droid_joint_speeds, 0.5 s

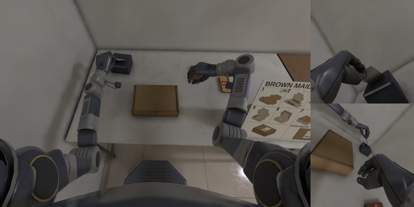R joints 18 36 2 66 56 -97 -81, 552 -188 125, 11 32 -94, 31 89 34, 5, tips 15 36 125, 21 56 125, 4 56 125, -13 58 122, -28 60 109. L joints 23 20 -17 67 119 -17 -113, 688 238 144, 82 -12 -56, -56 8 -83, 0, tips 15 -41 124, 21 -52 126, 5 -53 125, -12 -48 121, -28 -49 110. Torso joints 617. Base. Head 0 60. Camera 100 0 681, 49 0 -87, 1 -100 0

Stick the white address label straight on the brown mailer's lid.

[0.00, 0.00, 0.00, 0.00, 0.00, 0.00, 0.00, 0.95, 0.000, 0.000, 0.000, 0.000, 0.000, 0.000, 0.000, 0.000, 0.000, 0.000, 0.000, 0.000, 0.000, 0.000, 0.000, 0.25, 0.05, -0.35, 0.19, -0.49, 0.14, 0.65, 1.00, 0.000, 0.000, 0.000, 0.000, 0.000, 0.000, 0.000, 0.000, 0.000, 0.000, 0.000, 0.000, 0.000, 0.000, 0.000, 0.000, 0.000, 0.000, 0.000, 0.00, 0.00]
